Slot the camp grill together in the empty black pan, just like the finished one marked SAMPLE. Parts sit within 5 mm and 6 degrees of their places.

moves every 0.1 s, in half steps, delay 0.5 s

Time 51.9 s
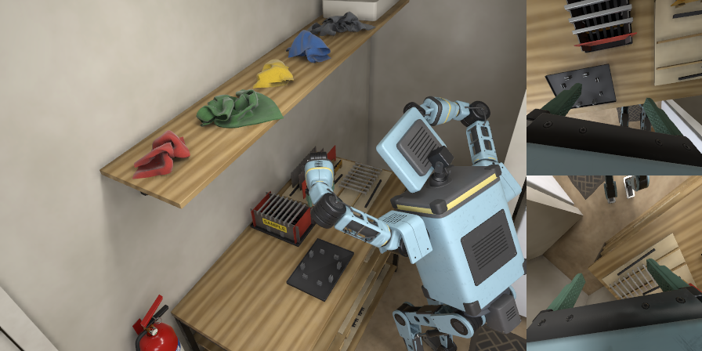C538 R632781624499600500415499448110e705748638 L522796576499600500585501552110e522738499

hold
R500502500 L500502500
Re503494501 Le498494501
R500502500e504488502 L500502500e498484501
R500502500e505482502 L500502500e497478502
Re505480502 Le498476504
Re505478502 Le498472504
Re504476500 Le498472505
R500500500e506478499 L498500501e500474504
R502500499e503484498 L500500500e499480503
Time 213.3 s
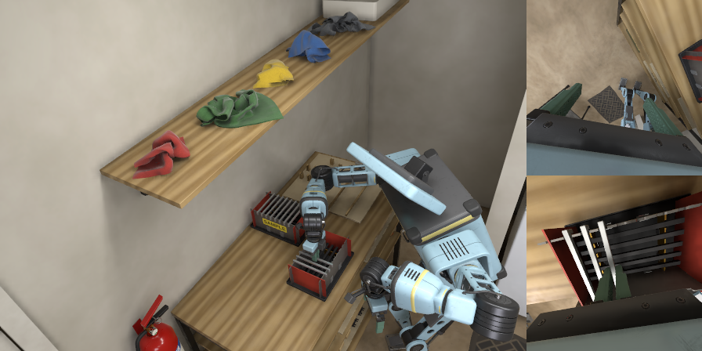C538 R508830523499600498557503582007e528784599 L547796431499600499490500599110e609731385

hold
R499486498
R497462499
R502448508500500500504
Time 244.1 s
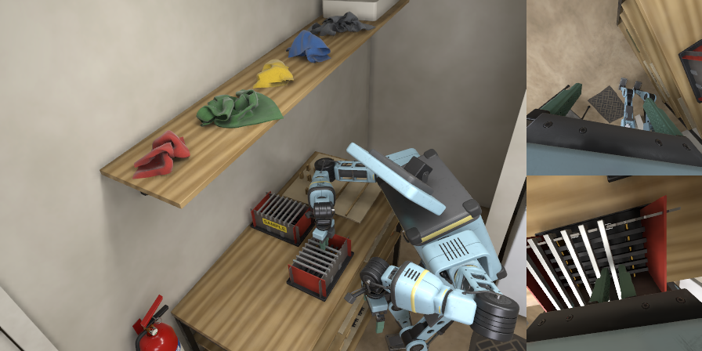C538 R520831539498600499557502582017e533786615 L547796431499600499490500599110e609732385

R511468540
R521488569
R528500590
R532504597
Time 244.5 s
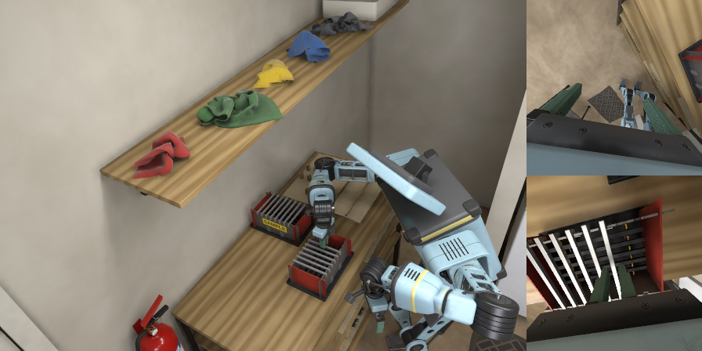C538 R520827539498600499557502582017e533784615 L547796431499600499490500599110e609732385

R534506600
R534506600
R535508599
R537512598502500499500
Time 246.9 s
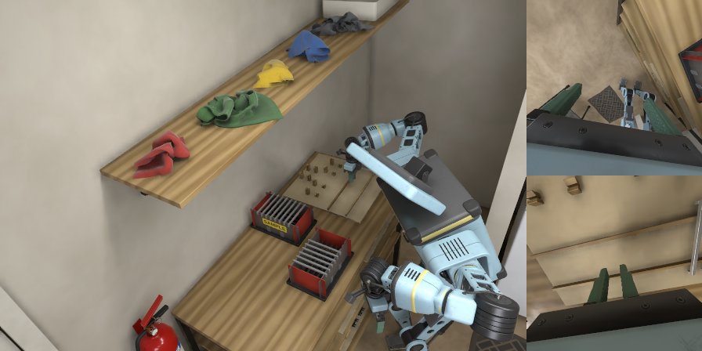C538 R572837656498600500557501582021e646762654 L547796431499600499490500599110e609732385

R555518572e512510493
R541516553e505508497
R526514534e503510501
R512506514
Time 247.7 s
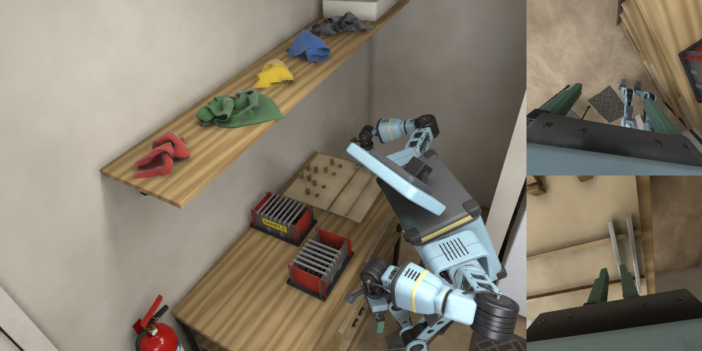C538 R596845690498600500557501582021e657765648 L547795431499600499490500599110e609732385

R500520500
R498530501500502500500
R498530501
R499522498
R499510498
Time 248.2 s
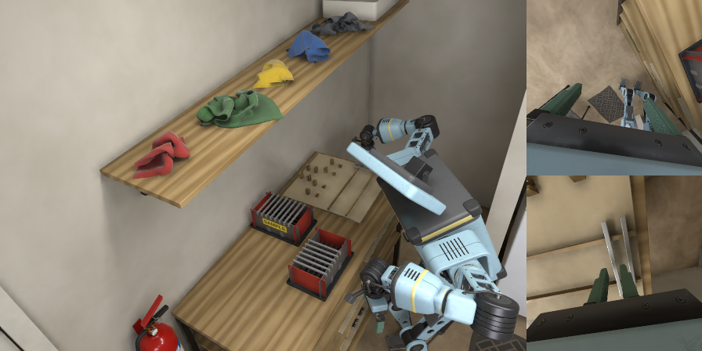C538 R597845690498600500557501582021e657765648 L547796431499600499490500599110e609731385

hold
R500500500500500500479
hold
hold
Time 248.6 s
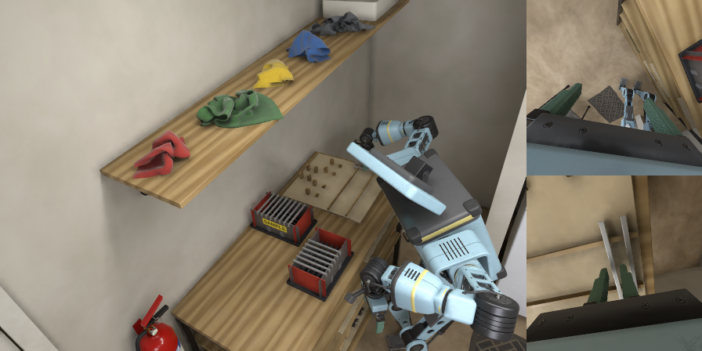C538 R596851690498600500558501581021e656766649 L547796431499600499490500599110e609731385

hold
hold
hold
R500476500
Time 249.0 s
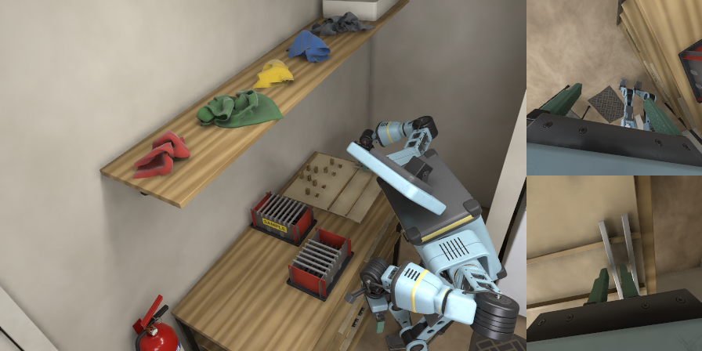C538 R596852690498600500558501581011e656767649 L547796431499600499490500599110e609731385

R498454497e508486491
R487448482e508486491
R473454465e502486496
R454466443e494482501
R442478425e486486508
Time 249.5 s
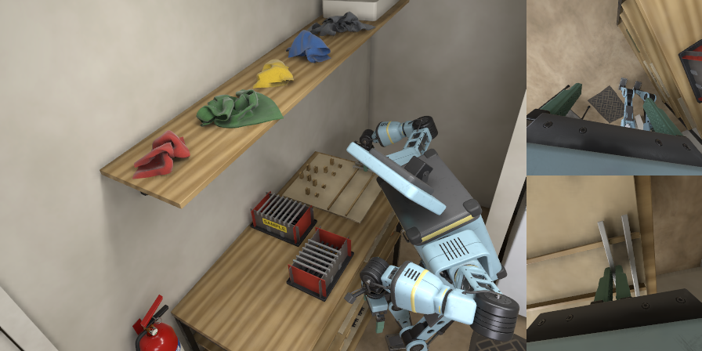C538 R596852690498600500558501581007e656766649 L547796431499600499490500599110e609731385

R438480415e479492512
R437480414e477496516
R439482413e465498520
R441480412e462498522
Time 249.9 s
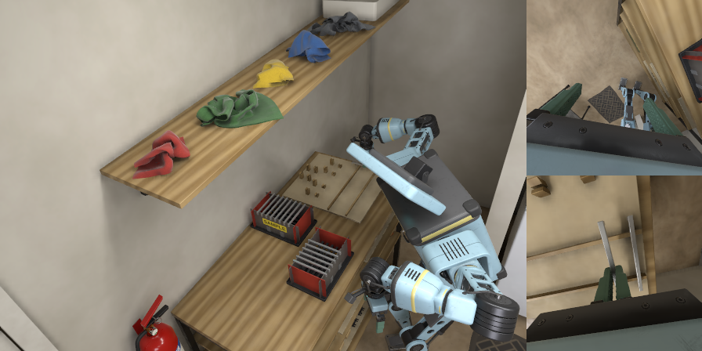C538 R593842686498600500558501581007e657763647 L547795431499600499490500599110e609732385

R443480411e455504526
R444480410e447508528
R444480410e439510530
R446480409e430514530
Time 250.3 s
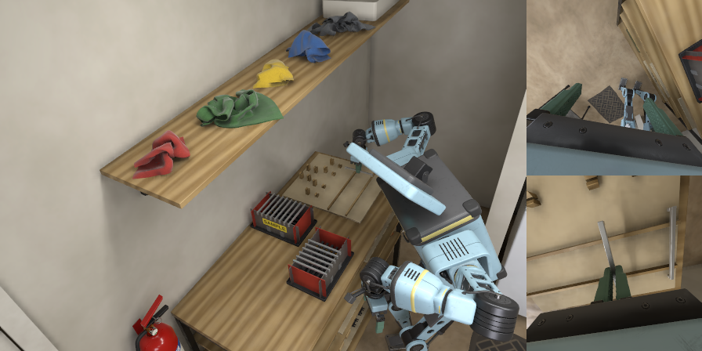C538 R580837668498600501558500581007e653761650 L547796431499600499490501599110e608732385

R448480408e418520530
R450482407e407524527
R450480407e395528522
R451480406
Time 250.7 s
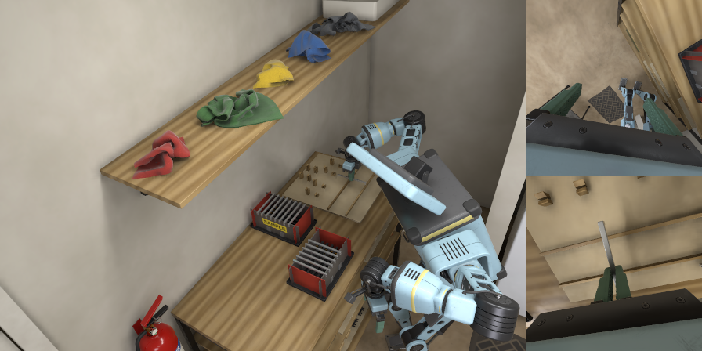C538 R567832649498600501558500581007e643761655 L547795431499600499490501599110e609732385

R453480405
R455482404
R455482404
R457484403
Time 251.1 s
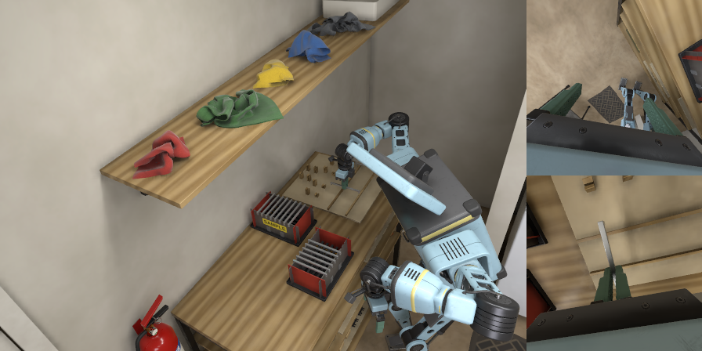C538 R554828625499600500558501581007e619767663 L547796431499600499490501599110e608732385

R459490399498498501500e370530456
R460494401e375522442
R461496398e382520433
R463498397
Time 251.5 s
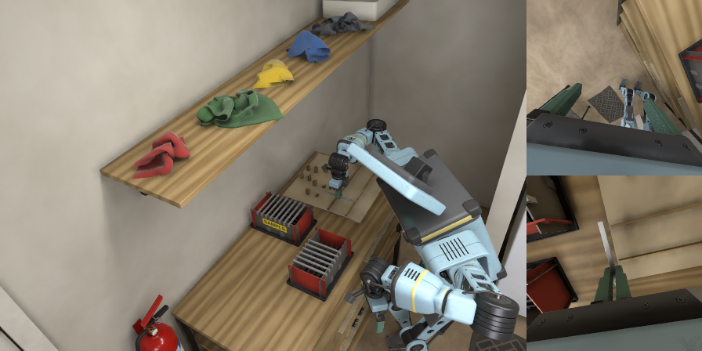C538 R544823604499600500558501581007e590775662 L547796431499600499490501599110e609732385

R465500398
R467502397
R470506398498500501500
R474512405
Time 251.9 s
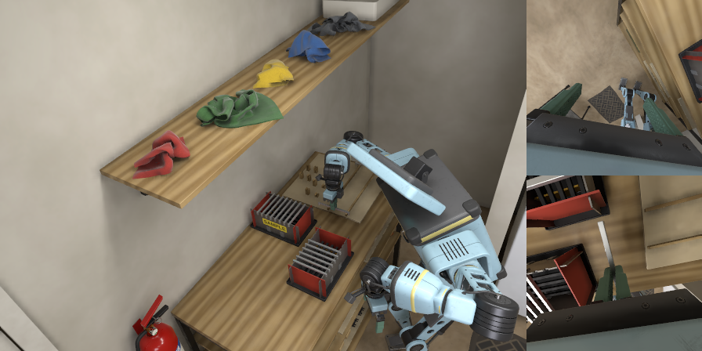C538 R536821585499600500557501582007e569780654 L547796431499600499490501599110e609732385

R479514427
R486514451e475502456
R493510476
R499502494
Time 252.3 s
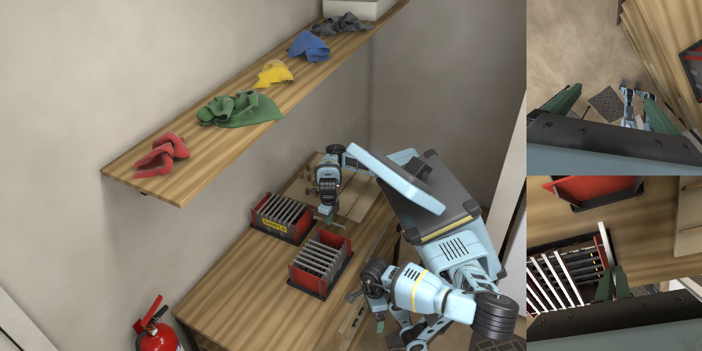C538 R527821559499600500557501582007e542785630 L547796431499600499490501599110e609732385

hold
hold
R500510500
R500520500497500499500
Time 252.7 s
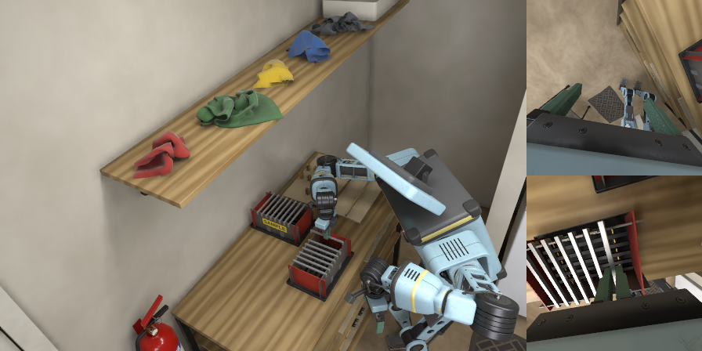C538 R523824545499600499557501582007e536786620 L547796431499600499490501599110e609732385

R500524500
R500522500
R500522500
R500518500
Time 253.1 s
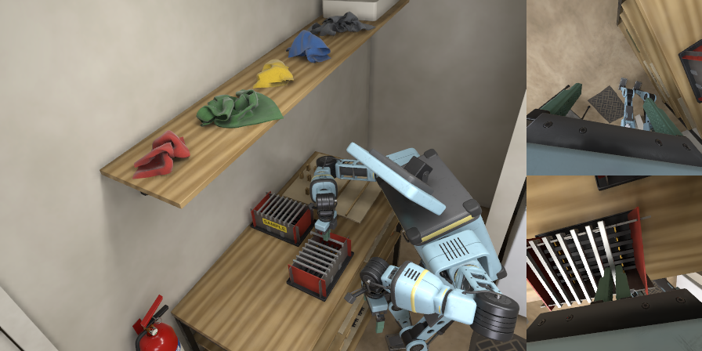C538 R523824544499600499557502582007e535786620 L547796431499600499490500599110e609732385

R500510500
hold
hold
R500500500500500500500
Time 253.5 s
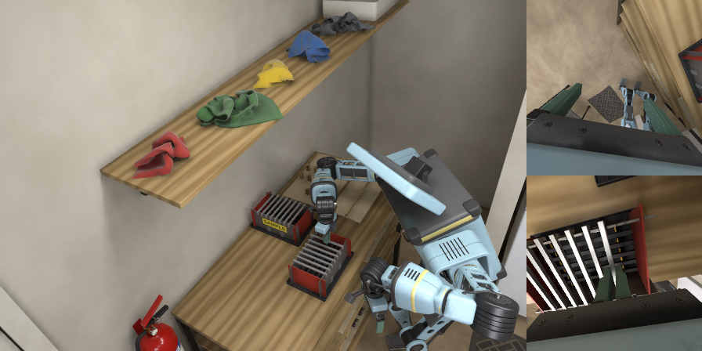C538 R523829544499600498557502582007e536789621 L547796431499600499490500599110e609732385

hold
hold
hold
R500500500500500500510
hold
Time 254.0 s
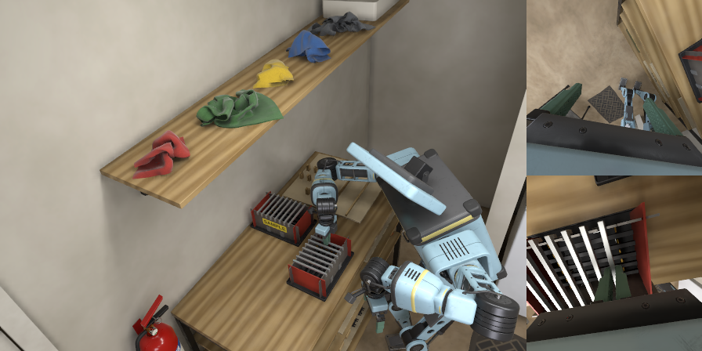C538 R523831544498600498558503582007e537790621 L547796431499600499490500599110e609732385

hold
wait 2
R500484500
R500464500501498497504
R502456512
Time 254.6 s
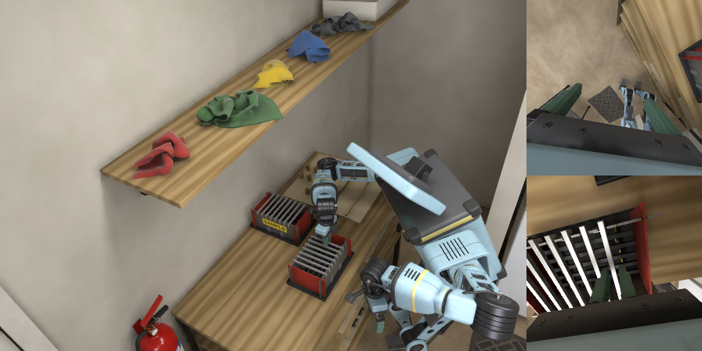C538 R523831544498600498558503582017e537790621 L547796431499600499490500599110e609732385

R507460528500500500500e510468526
R514478557e530462557
R522496584e552476581
R530506598e570492587
R532506601e581494587
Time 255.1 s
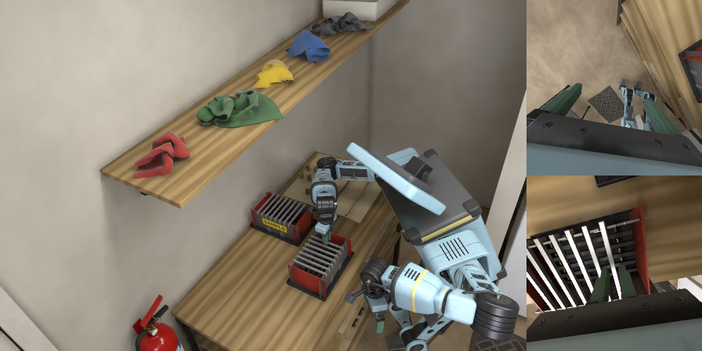C538 R523826544499600498557502582021e536787621 L547796431499600499490500599110e609732385

R532508601502500499500
R535512602
R535512599
R537514598
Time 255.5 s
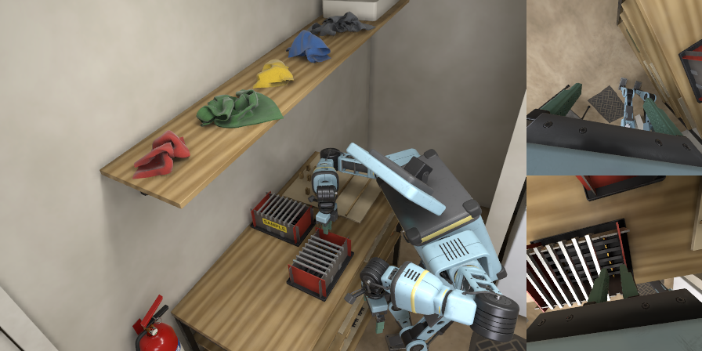C538 R526822556499600498557502582021e543782632 L547796431499600500490500599110e609732385

R539514597
R540516599
R542516598
R542514595
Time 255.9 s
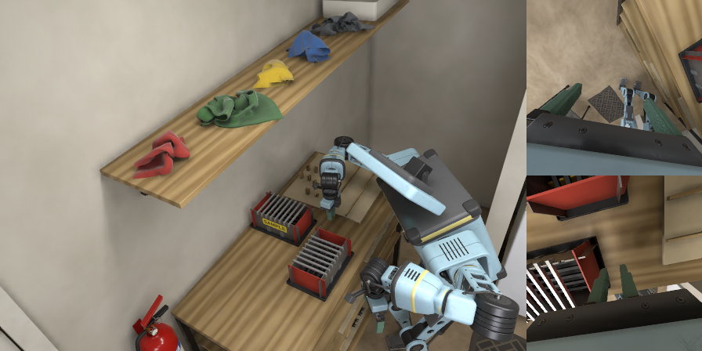C538 R534824581499600498557502582021e569780654 L547796431499600500490500599110e609732385

R545514596502500499500
R546516593
R548516593
R549514594e598474479
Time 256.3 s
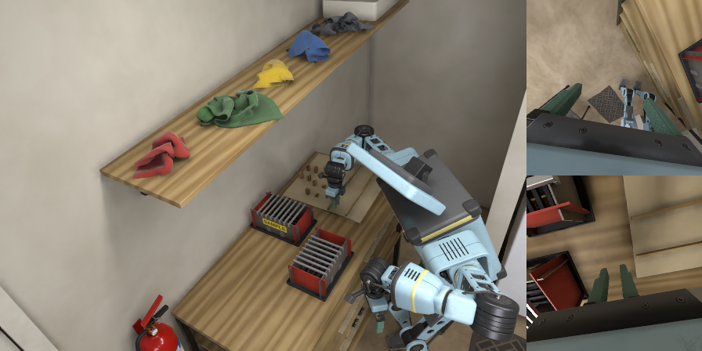C538 R543828603499600498557502582021e597774664 L547796431499600500490500599110e609732385

R550514593e587482476
R549516592e575482474
R552516592e567482472
R556514590e559486471
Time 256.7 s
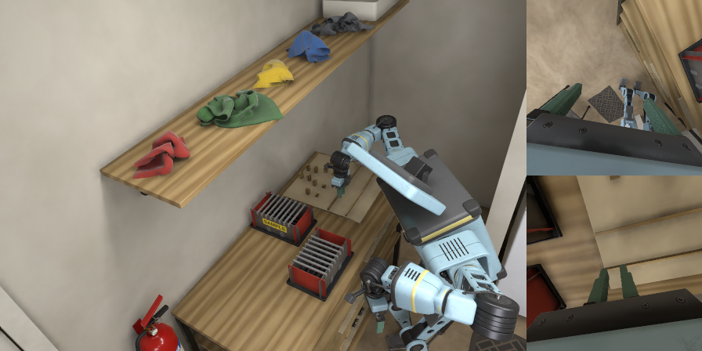C538 R553831624499600499557502582021e623765662 L547796431499600500490500599110e609732385

R556514588e551490473
R556516588e546496476
R558516587503500501500e538498478
R560514586e529500482
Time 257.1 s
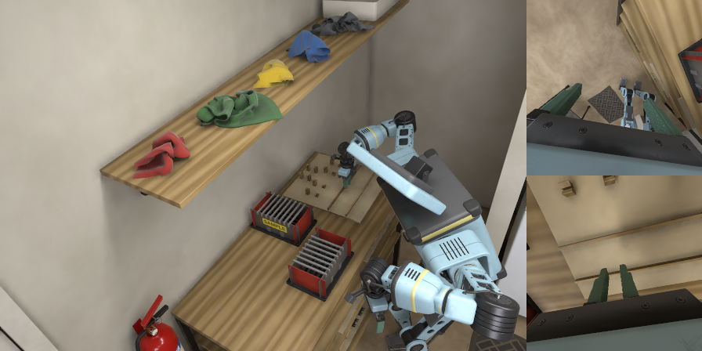C538 R564835645499600499557501582021e641761656 L547796431499600499490500599110e609732385

R560514586e526506485
R562514585e519508489
R563516584e514510492
R563518579e509512495
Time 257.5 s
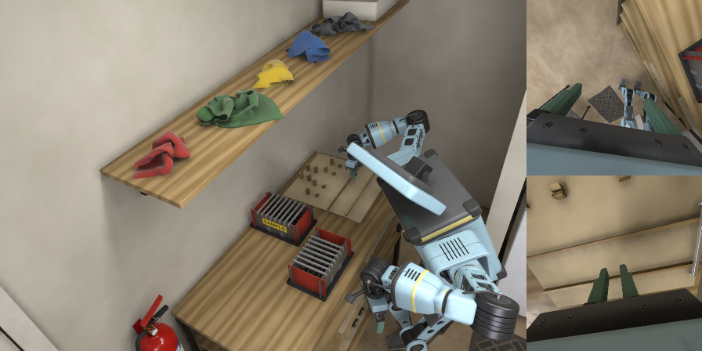C538 R575838663499600499557502582021e649760652 L547796431499600499490500599110e609732385

R551518561e504514500
R535516542e501512502
R518510524e499508503
hold
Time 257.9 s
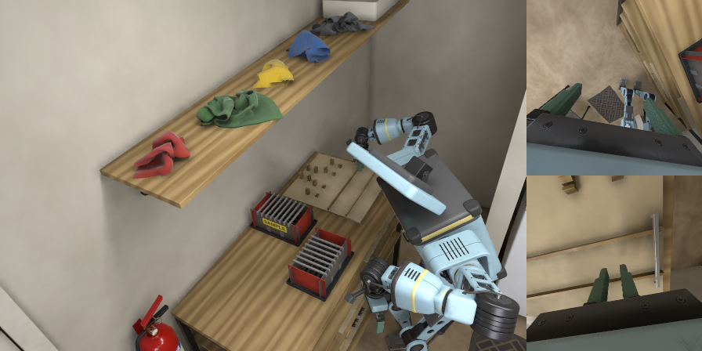C538 R589841682498600500557501582021e655761649 L547795431499600500490500599110e609731385

R500500500
hold
hold
R500510500
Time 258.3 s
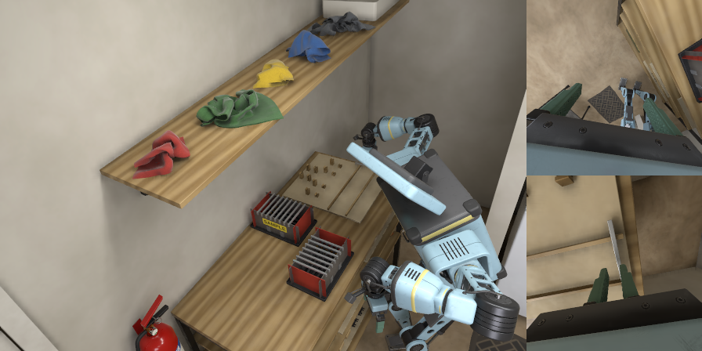C538 R600845695498600500557501582021e657763648 L547795431499600499490500599110e609732385

R500524500500502500500
R499528498
R499526498
R500516500
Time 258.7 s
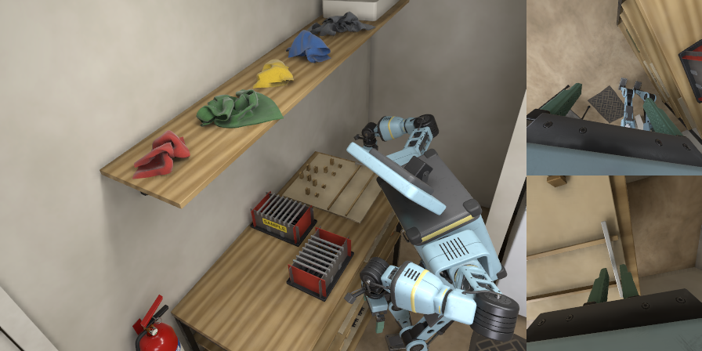C538 R601846696499600500557500582021e657764648 L547796431499600499490500599110e609731385

hold
hold
R500500500503500501479
hold
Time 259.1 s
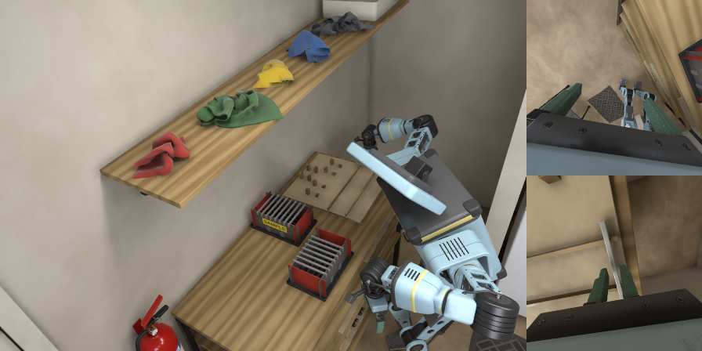C538 R601851696499600500558501582021e655765649 L547796431499600499490500599110e609731385

hold
hold
hold
hold
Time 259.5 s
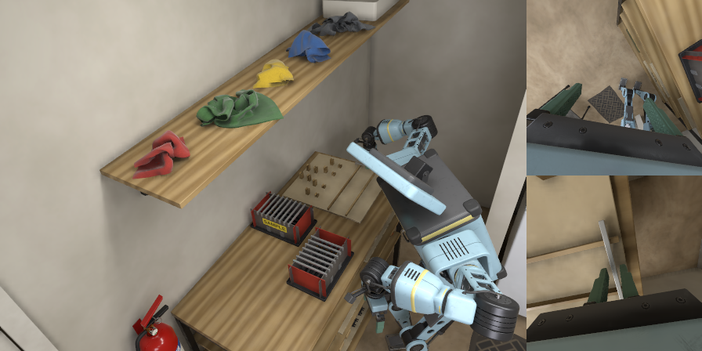C538 R601852696499600501558500582021e655766649 L547796431499600499490500599110e609731385

R500476500
R496452498e510484490
R486448483e507484492
R471456466e502482495
R453466446e496482500
R438476427e487482505
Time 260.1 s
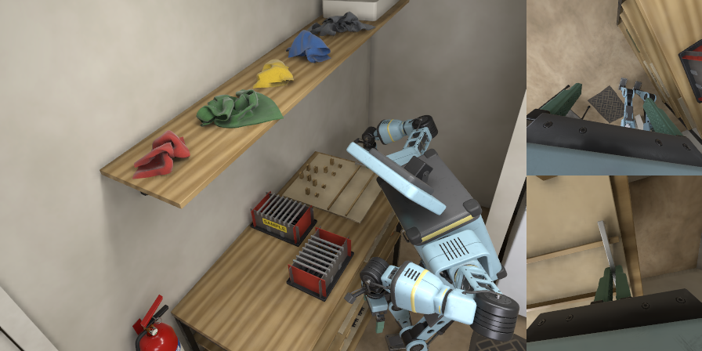C538 R601851696498600501558500582007e656765649 L547796431499600499490500599110e609731385

R433482418497500499500e481488511
R433484414e477492513
R433482414e477494516
R436482412e471498518
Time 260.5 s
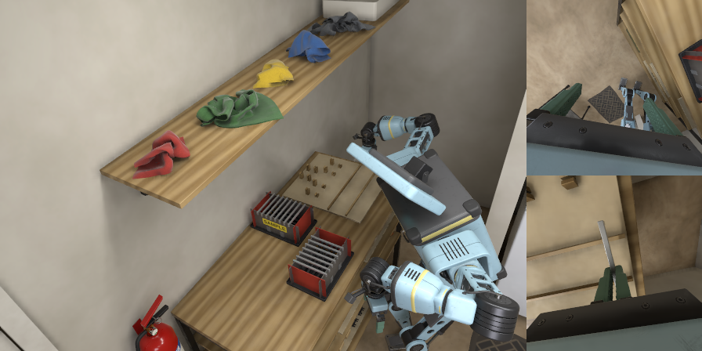C538 R598842692498600502558500582007e657762647 L547796431499600499490501599110e609732385

R439482413e463500521
R440482410e456502525
R442480409e449506527
R443480408e442510528
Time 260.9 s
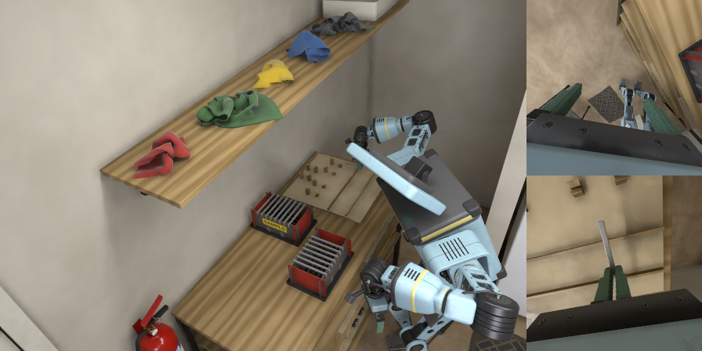C538 R582837673499600501558500582007e652758650 L547796431499600499490501599110e609732385

R446482409e433516528
R448482408e424522529
R450482407e412526527
R450482404498500501500e400532522
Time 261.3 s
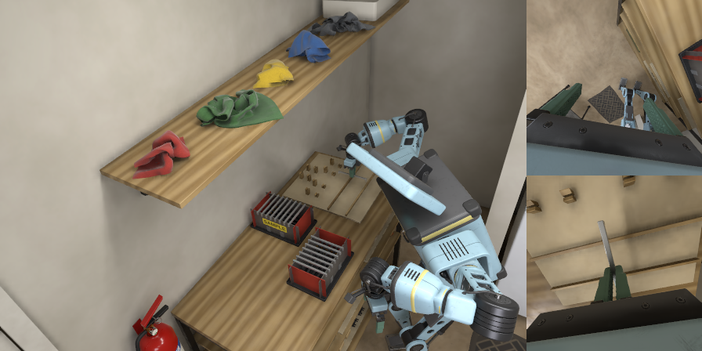C538 R570833656499600501558500582007e645758654 L547796431499600499490501599110e609732385

R452482403
R454482402
R458482402
R459482399
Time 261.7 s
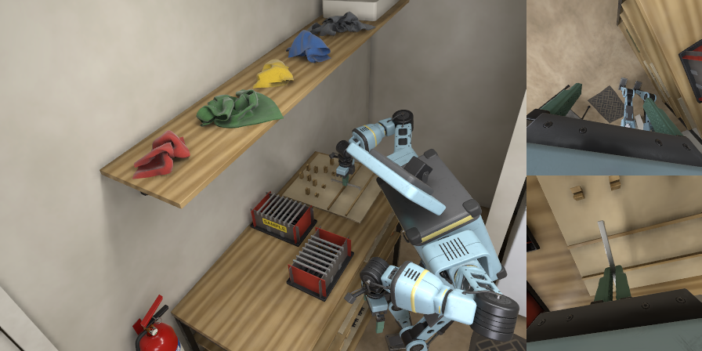C538 R556828632499600500558500582007e625763662 L547796431499600499490501599110e609732385

R459486399
R461492398
R464494396498500501500e374532443
R466496395e382524433
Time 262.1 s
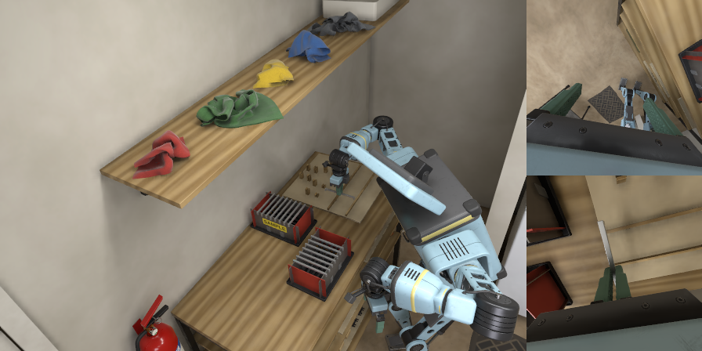C538 R546824611499600500558501582007e599772664 L547796431499600499490501599110e609732385

R469498396e390522424
R470500395e400520416
R473506396498500501500e413506416
R476512401e429494423
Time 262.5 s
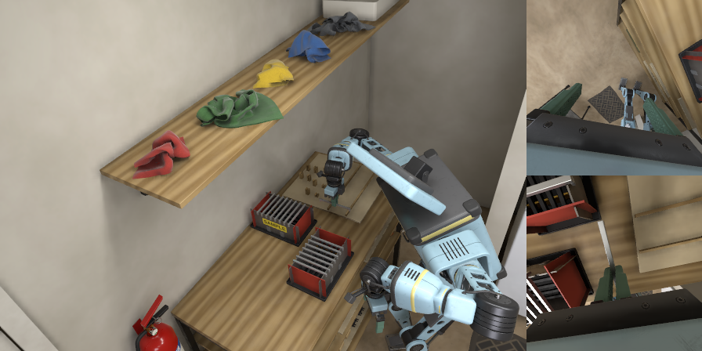C538 R538821591499600500558501582007e576780658 L547796431499600499490501599110e609732385

R482514423e450498436
R489514449e470506455
R495510475e486506480
R499504494
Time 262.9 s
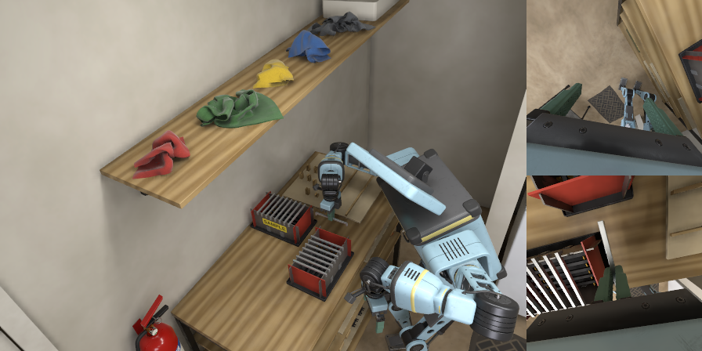C538 R530821565499600499558501582007e547785636 L547795431499600499490501599110e609732385

hold
hold
R502510499500498500500
R503520498500496500500
